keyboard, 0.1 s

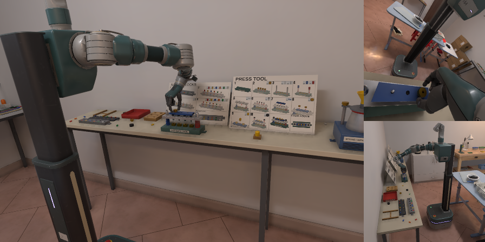R -65 330 1226, -1 100 0, -77 -1 -64, 20, tips 15 23 124, 15 71 125, 6 43 74, -10 41 64, -22 39 59. Base. Camera 457, -2 31 95, 100 8 0

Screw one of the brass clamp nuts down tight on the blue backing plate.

> q12 x1
